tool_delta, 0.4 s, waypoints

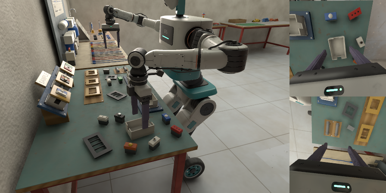R -259 319 1387, 0 100 1, -96 0 -30, 88. L -24 435 593, 0 100 0, 42 0 -91, 98. Base. Camera 508, 0 49 87, 100 1 0

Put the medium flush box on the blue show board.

R500500500 L499500541500500500500 B500500500
